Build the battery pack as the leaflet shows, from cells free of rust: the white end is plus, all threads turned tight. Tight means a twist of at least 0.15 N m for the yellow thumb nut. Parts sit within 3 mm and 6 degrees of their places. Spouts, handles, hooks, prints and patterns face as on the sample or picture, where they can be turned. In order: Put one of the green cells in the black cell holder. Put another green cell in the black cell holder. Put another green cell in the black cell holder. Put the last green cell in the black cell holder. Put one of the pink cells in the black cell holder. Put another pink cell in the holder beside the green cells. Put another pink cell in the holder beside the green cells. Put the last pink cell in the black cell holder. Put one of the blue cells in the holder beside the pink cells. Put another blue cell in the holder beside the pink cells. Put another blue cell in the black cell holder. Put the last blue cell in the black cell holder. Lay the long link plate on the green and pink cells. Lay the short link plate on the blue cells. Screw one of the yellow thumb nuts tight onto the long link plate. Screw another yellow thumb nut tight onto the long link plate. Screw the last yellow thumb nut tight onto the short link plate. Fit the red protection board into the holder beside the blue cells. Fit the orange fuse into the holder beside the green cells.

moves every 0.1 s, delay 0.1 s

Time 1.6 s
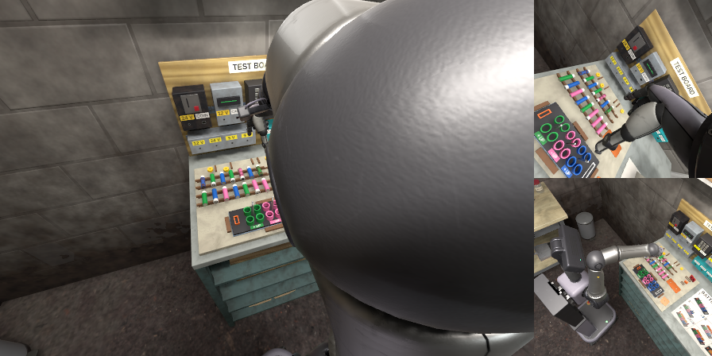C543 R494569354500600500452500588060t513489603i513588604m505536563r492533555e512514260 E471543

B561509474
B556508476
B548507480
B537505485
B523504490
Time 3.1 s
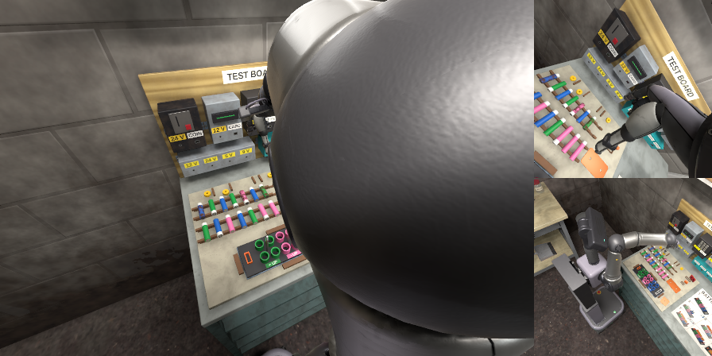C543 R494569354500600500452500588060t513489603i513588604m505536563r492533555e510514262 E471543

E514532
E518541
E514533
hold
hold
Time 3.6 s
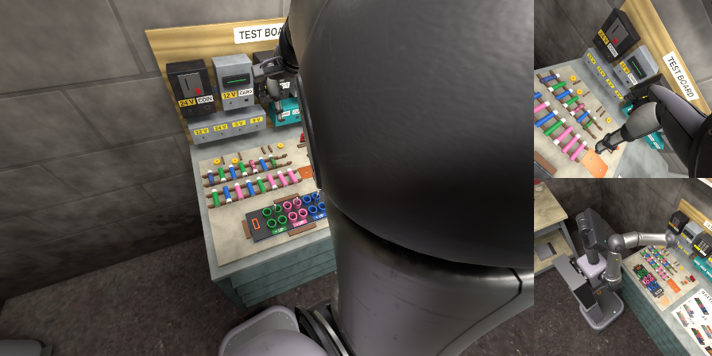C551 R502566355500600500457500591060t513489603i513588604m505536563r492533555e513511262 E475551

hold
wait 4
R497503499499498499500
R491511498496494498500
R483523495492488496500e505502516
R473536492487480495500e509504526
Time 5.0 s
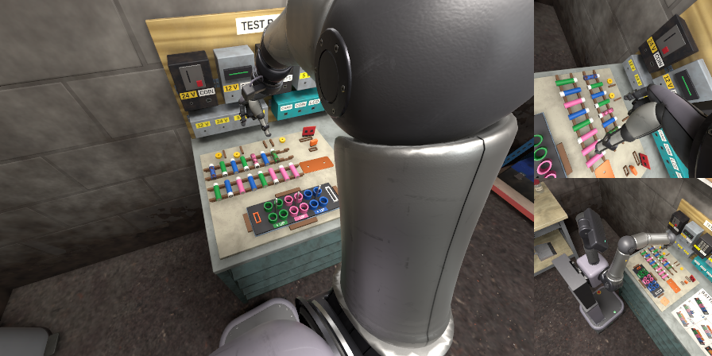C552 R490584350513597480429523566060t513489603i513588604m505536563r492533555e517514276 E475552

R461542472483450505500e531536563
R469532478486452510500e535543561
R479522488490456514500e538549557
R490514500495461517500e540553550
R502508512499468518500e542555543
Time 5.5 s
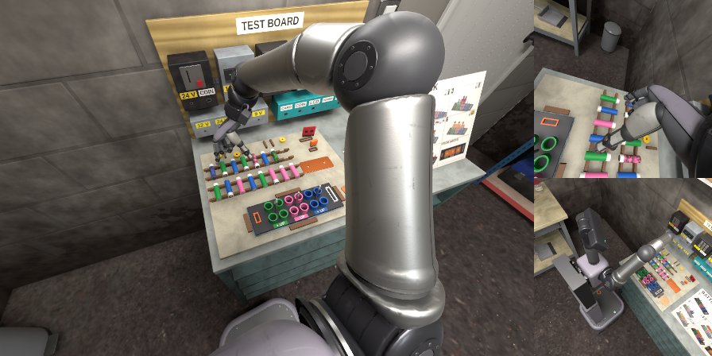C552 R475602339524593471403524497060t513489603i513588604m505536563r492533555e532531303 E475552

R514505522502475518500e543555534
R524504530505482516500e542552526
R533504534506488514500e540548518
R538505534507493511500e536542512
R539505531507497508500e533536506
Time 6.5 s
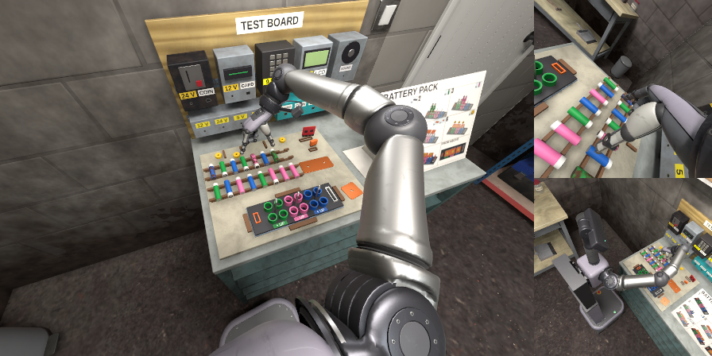C552 R493606358505599486406500467060t513489603i513588604m505536563r492533555e554558314 E475552

hold
hold
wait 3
R499498498
R498498497
hold
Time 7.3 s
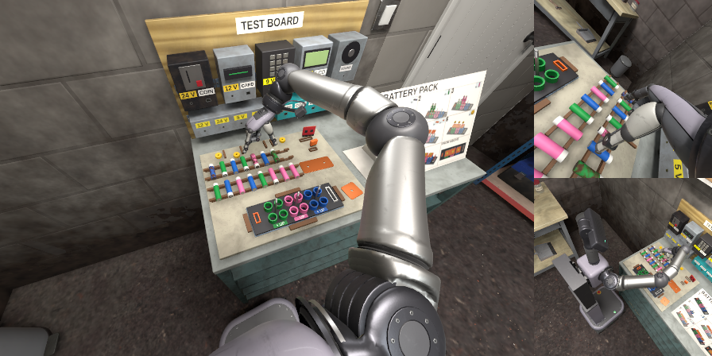C552 R494606358505599487406500467060t513489603i513588604m505536563r492533555e555559314 E475552

R499499498
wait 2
R500507499t500505501i499494501
R501516499t500512501i499488501
R501529499t500514501i500488500
R502538499500501500500t500512500
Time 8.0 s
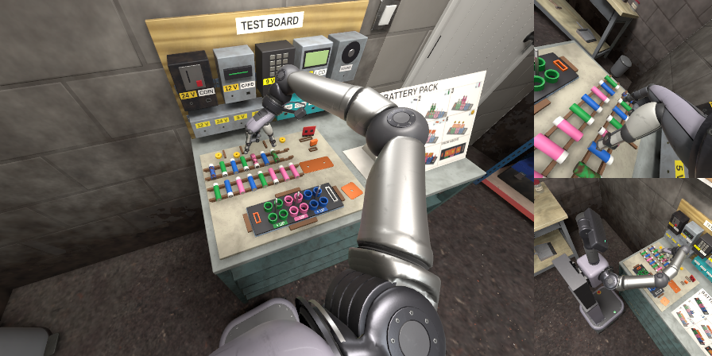C552 R494609358505599487406500467046t513498605i512578606m505536563r492533555e555560315 E475552

R501539498t500512500i500492499
R501533498t500512500i500488500
R500521498t500512500i500487500
R500510499t500510500i500488500
Rt500508500i500489500
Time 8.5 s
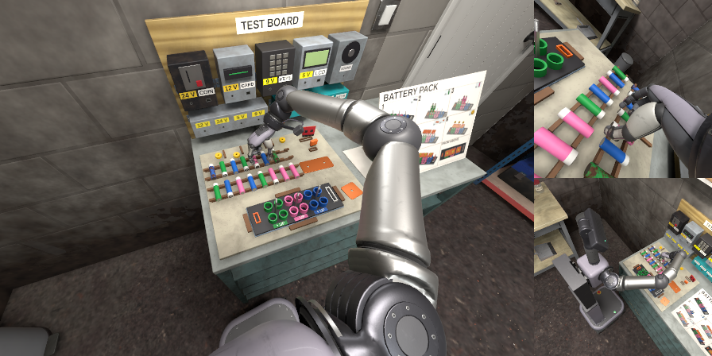C552 R494621358504599487405500468020t513516605i513562605m505536563r492533555e555564315 E475552

Rt500509500i500495500
Rt500503500i500496500
Rt500504500
Rt500503499i500495499m500500499
Rt501512496i502488496m500500498r500501498
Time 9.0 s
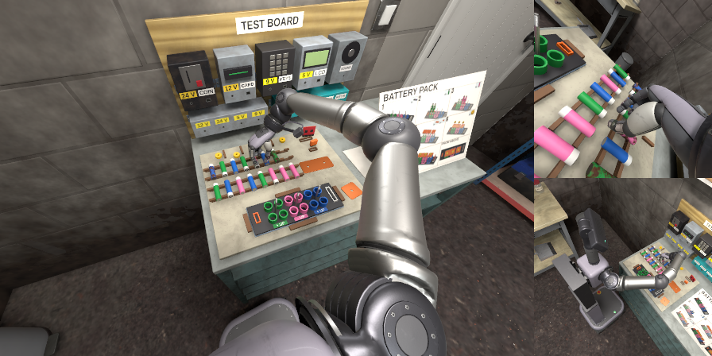C552 R494622358504599487405500468007t513525605i513553605m505536563r492533555e555564315 E475552

Rt500501500i499500500m500501500r500501500
Ri499504501r500500501
Rm500500501
hold
hold
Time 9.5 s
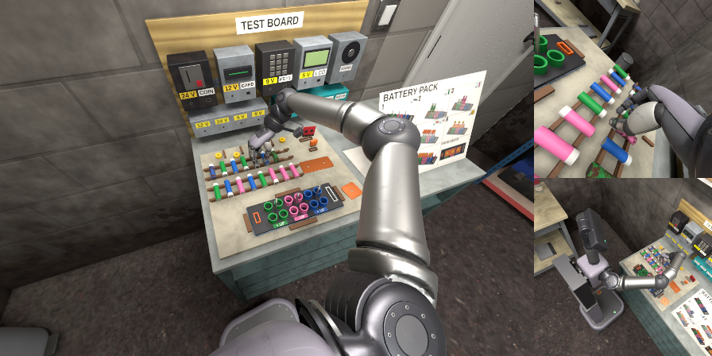C552 R494622358504599487405500468005t513527605i513552605m505537563r492534556e555564315 E475552

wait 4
R499516499500499500500
R499529498
R500530494
R502520491
R503508489
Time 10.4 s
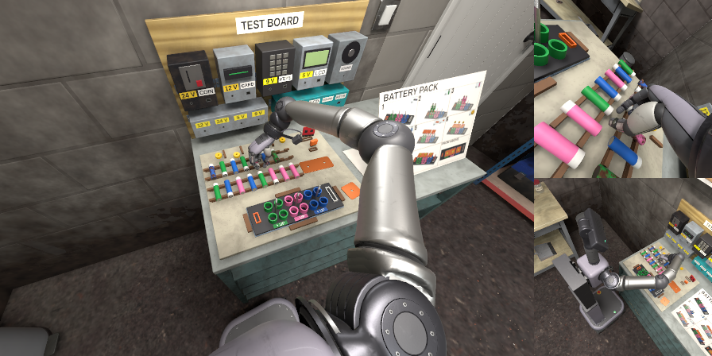C552 R494629357504599486406500467005t513527605i513552605m505537563r492534556e555567316 E475552

R502502490
R497499492
R493499492t500496500i500504500
R495499488
R499500483
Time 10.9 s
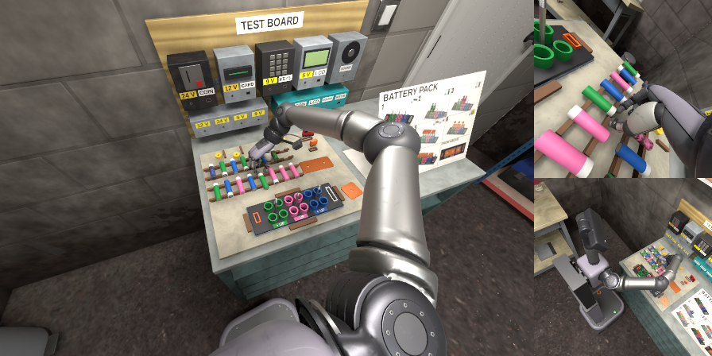C552 R494630354504599487406500467008t513525605i513553605m505537563r492534556e557567315 E475552

R503503485t500499500
R503506489
hold
hold
hold
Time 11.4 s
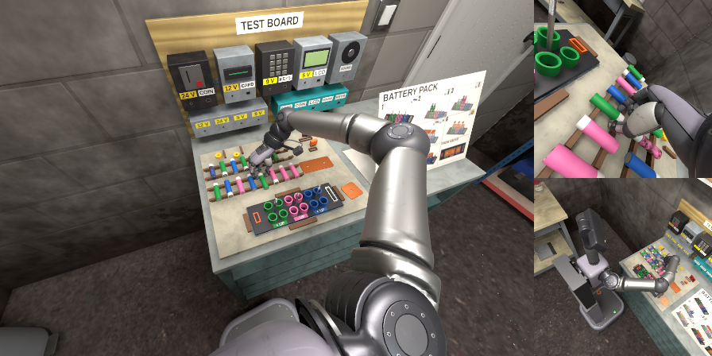C552 R494632350504599487406500467010t513523605i513555605m505537563r492534556e560566314 E475552

Rt500505500i500497500
hold
Rt500505500i500496500
Rt500501500i500499500
Rt500505498i500496499m500500499r500500499
Rt500506498m500500497r500500497
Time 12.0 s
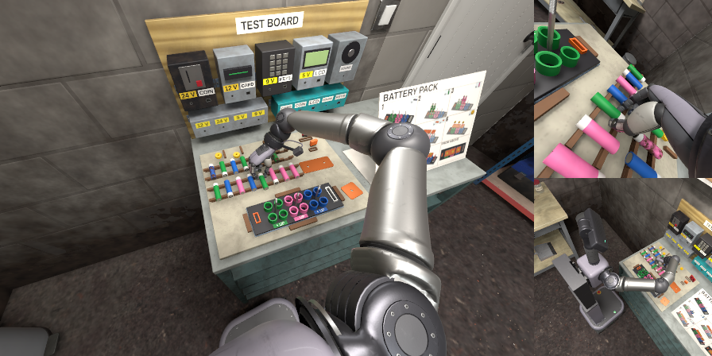C552 R495632350504599487406500467007t513526605i513553605m505536563r492534556e560566314 E475552

R499499499502500500500i500495499
R499494498508500502500i501495499m500500497r500500498
R499489499515500505500m500500497r500500498e523497488
R497488507520500507500
R494491516521500508500t500506499m500500498r500501498
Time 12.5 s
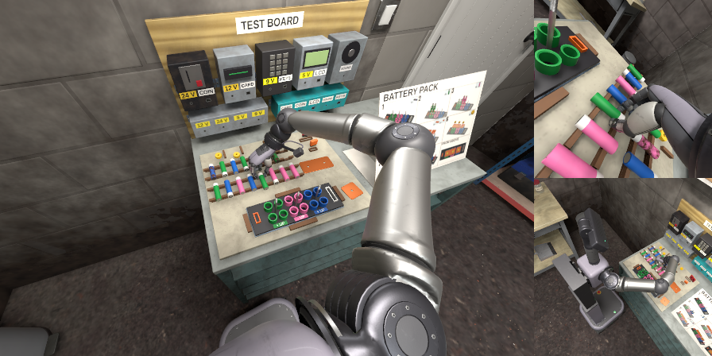C552 R495631350503600493406500467006t513526604i513553605m505537559r492534552e563566313 E475552

R495494515521499507500
R497497507520500507500
R500497497518500506500
R502496491514500506500
R503490488507500503500
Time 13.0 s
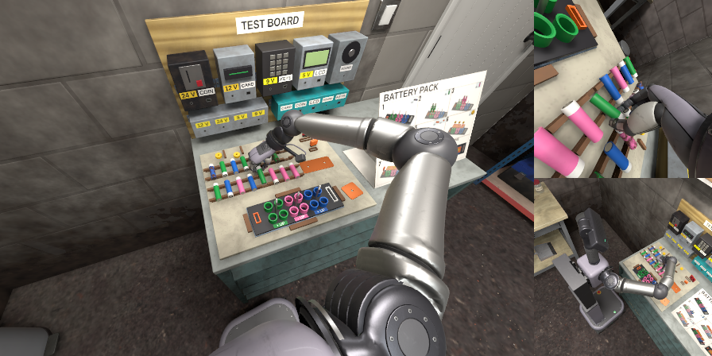C552 R493629355494598519406500467005t512527605i513553605m505537557r492535550e570566309 E475552

R504485485500500500500
R505483482495500498500
R506484479492500497500
R508488477491500496500t502506499
R508489477491500496500
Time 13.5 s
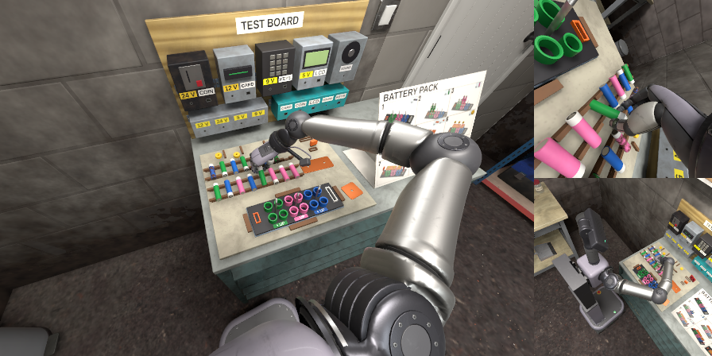C552 R495623349493598521406500467005t511527605i513553605m505537557r492535550e575564304 E475552

R507477480493499497500
R504463484
R502464490
R501475494499500500500
hold
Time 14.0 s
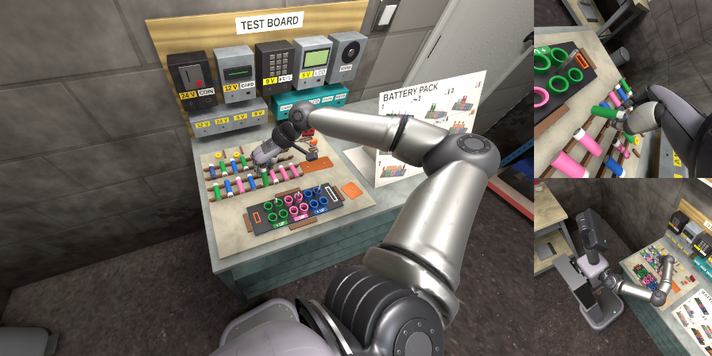C552 R497615343495599514406500466005t513527605i513553605m505537557r492535550e578562302 E475552

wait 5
R499500500
hold
hold
hold
R501491491504497502500
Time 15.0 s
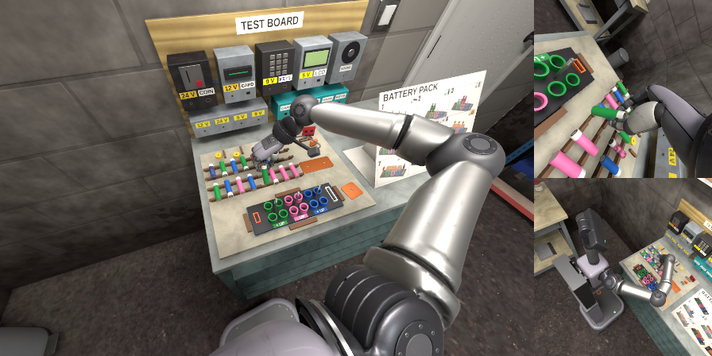C552 R497612342495599513406500466005t513527605i513553605m505537557r492535550e578562302 E475552

R503482482507494504500
R506471469510491506500
R508464459511490506500
R510463451512489506500
R511467447512489507500
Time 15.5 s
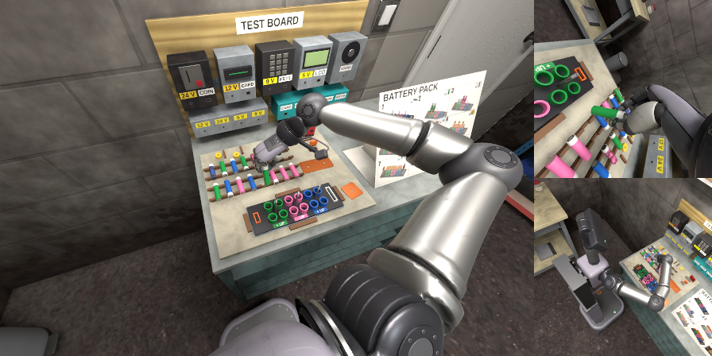C552 R499606335489597521409499460005t513527605i513553605m505537557r492535550e584564296 E475552

R511482444512489507500
R511500445512490507500
R509523454511490506500
R507540466511489506500e518546463
R504545479511489506500
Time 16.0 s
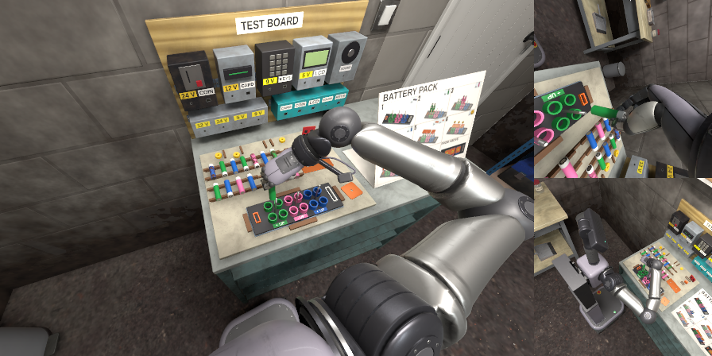C552 R503600316477591534415498447005t513527605i513553605m505537557r492535550e594579284 E475552

R502541488511490506500
R501527494508493505500
R500515497505496503500
hold
hold
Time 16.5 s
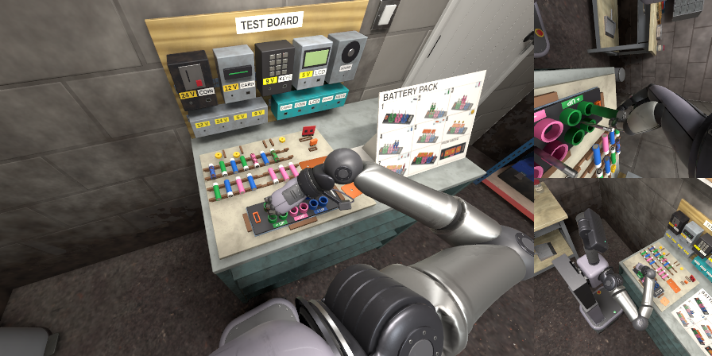C552 R504613311466584542422500437005t513527605i513553605m505537557r492535550e598589274 E475552

R499500500
hold
hold
R499499500
hold
R499499501
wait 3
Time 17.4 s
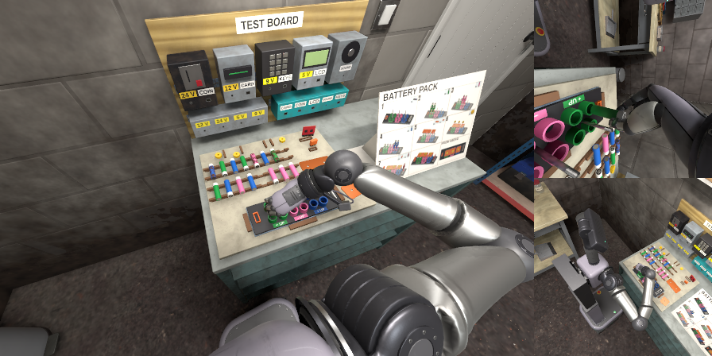C552 R504614311466584542422500437005t513527605i513553605m505537557r492535550e598589273 E475552

hold
R499503499502500501500
R499507498503499502500
R499515498503500502500
R500520498
R499518499
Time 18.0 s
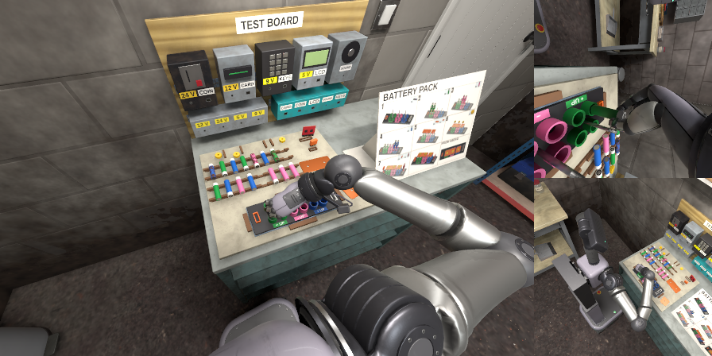C552 R504616311464582544423500437005t513527605i513553605m505537557r492535550e598591272 E475552

hold
R499505499
hold
hold
hold
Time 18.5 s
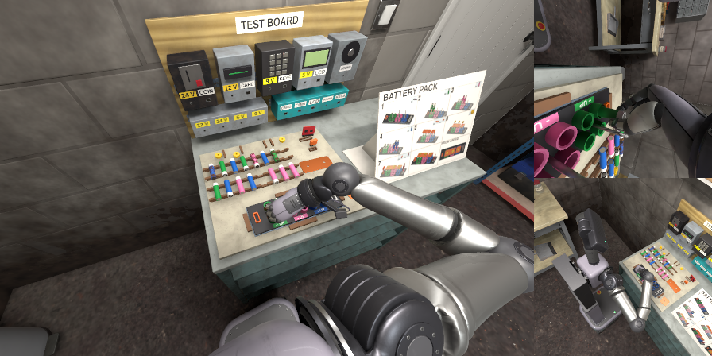C552 R504620311464582545422500437005t513527605i513553605m505537557r492535550e598592270 E475552

Rt501504499i500496499
Rt500501500i500499500
R499500500t500499500i500501500
Rt500498500i500502500
Rt500497500i500503500
Rt500497500i500503500
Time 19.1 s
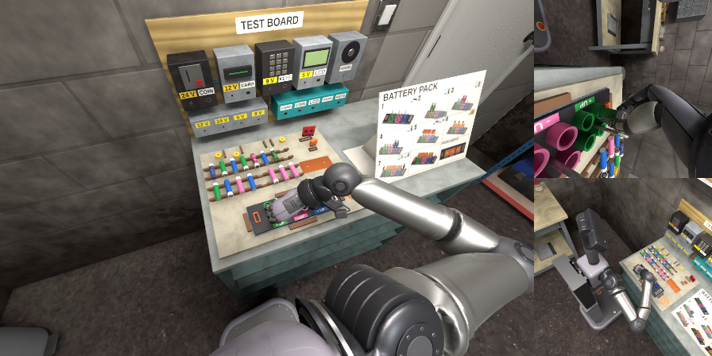C552 R504620311464582545422500437008t513525605i513554606m505537557r492535550e598592270 E475552

Rt500497500i500501500m500500501r500500501
Rm500499503r500499503
Rt500500499r500499504
R499499500m500499503
R499496500m500500502r500500502
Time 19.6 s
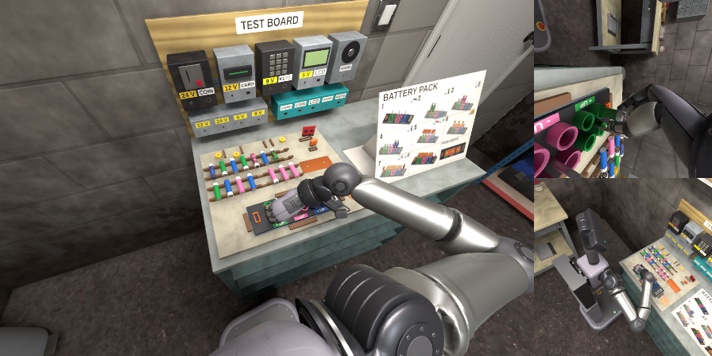C552 R504620311464582545422500437011t513522605i513557606m505535560r492534554e598592270 E475552

R499485500
R498472502t500504500i500496500m500501502r500500501
R494459510498503499500t500503500i500495499m500501501
R489452521495506497500m500501501
R482460537493509496500t500502499i500496499
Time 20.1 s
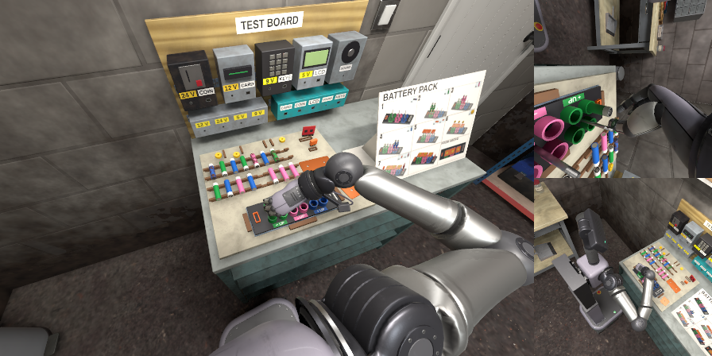C552 R503612312465582545422500438007t513525604i513553605m505536562r492534555e598590272 E475552

R476475551492510495500t500504499i500495499m500500498r500500498
R472492560492510495500t500501500i499500500m500500501r501500500
R470505564492510495500t500503500i500498500m500500499r500500499
R470516564492511495500t500499500i500501500m500500501r500500501
R471523563492511495500t500499501i500502501
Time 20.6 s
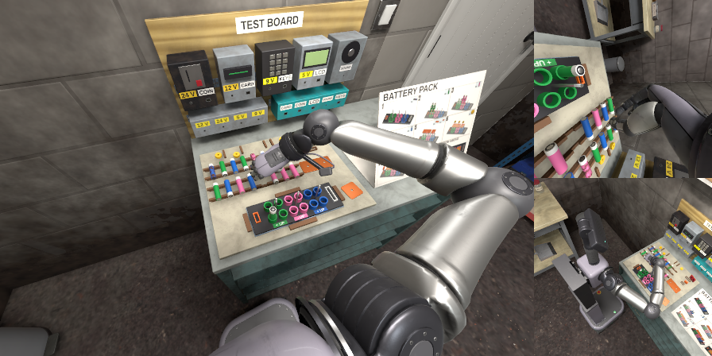C552 R495605332476589538414499448002t513528604i513549605m505536561r492534555e589571291 E475552

R472530560492511496500m500500501
R474534557492511496500
R479535546492511496500
R484533533493510495500
R491523519495508496500
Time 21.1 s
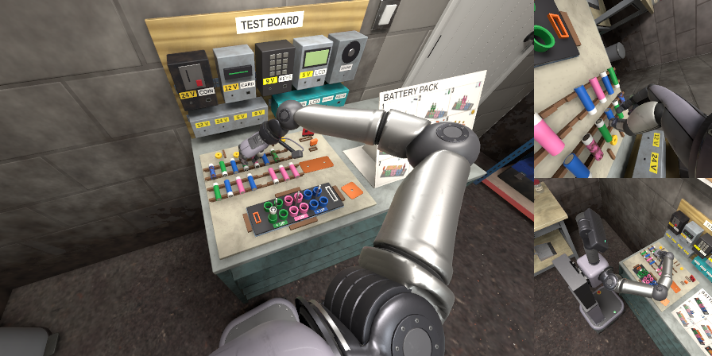C552 R486617353486594530408499461005t513527605i513552606m505536562r492534555e571561306 E475552

R496513508
hold
hold
hold
R499500499
R499502499
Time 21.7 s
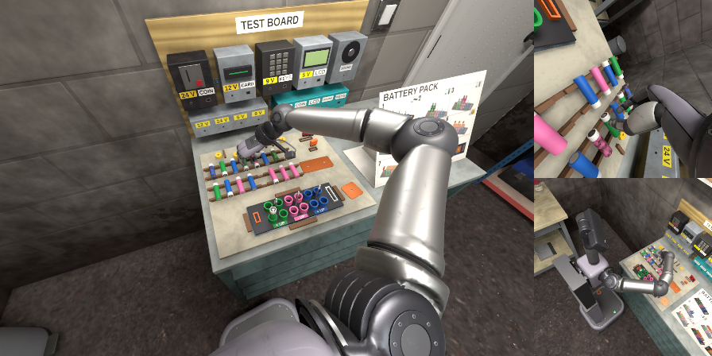C552 R484622357491596528406500466005t513527605i513552606m505536562r492534555e565561310 E475552

R499515499
R500528500500501501500
R499528503
R497519507
R496508508
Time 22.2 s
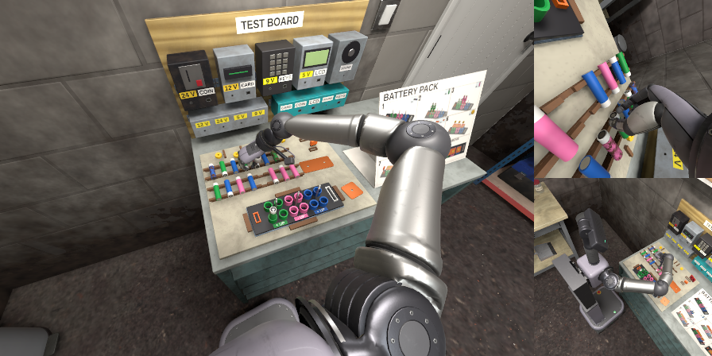C552 R484629357490596527406500467005t513527605i513552606m505536562r492534555e565563311 E475552

R495502507
R493500503
R491499501t499497500i499503500
R489500505t499496500i499504500
R490500511t500497500
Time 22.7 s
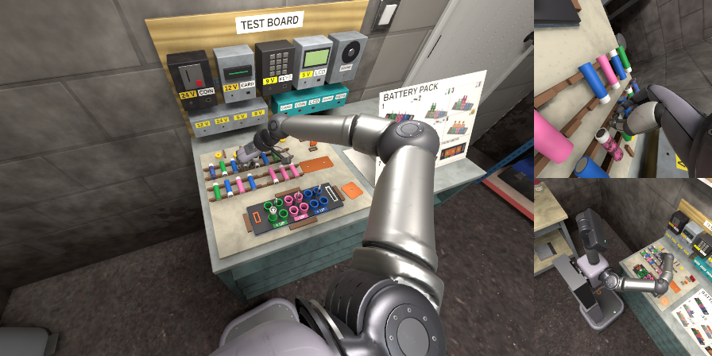C552 R482630359490596528406499467007t513525605i513553606m505536562r492534555e562564313 E475552

R492503511
R495506508
R498506504
hold
hold
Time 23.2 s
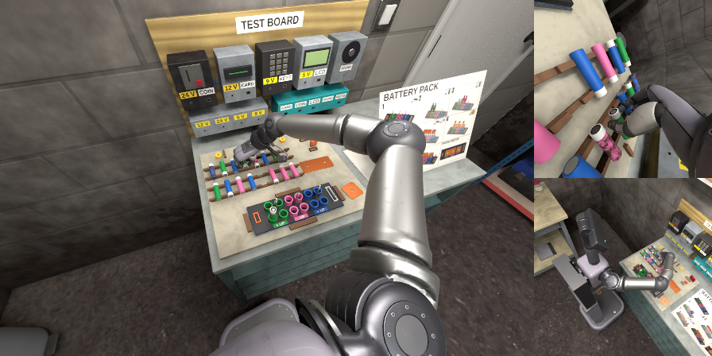C552 R480632363490596528406500467010t513523605i512556606m505537562r492534555e558565315 E475552

Rt500506500i501494500
Rt500507500
Rt500502500i501493500
R499499499t500505499i500496499
R499499499499500499500t501507498i501493498m500500498r500500498
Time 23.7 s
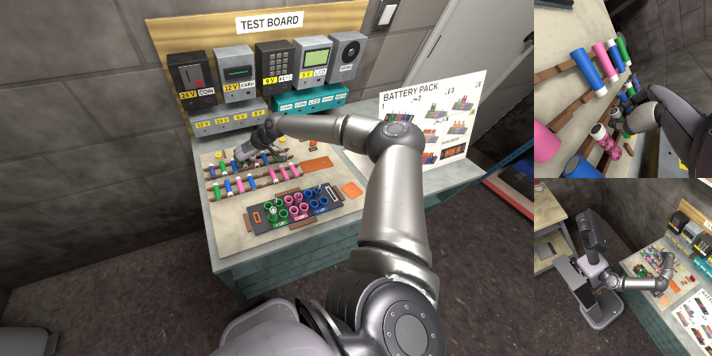C552 R480632363490596528406499467007t513525605i513552607m505536562r492534555e558566315 E475552

R499494501492500497500t501508498m500500497
R499489500485500494500i501494498r500500497
R502488490481500493500m500500497
R505490481480499493500
R506493483479500493500m500500498r500501498
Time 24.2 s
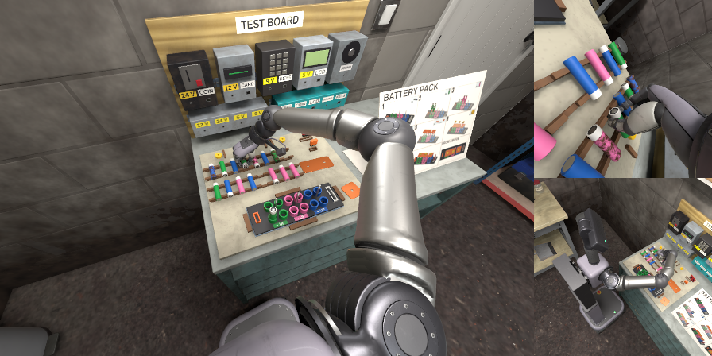C552 R480629361495599514405500467006t513526605i513552606m505537559r492534552e554565316 E475552

R503495492480500493500
R499496502482500493500
R496496507485500494500
R495491510
R494486512
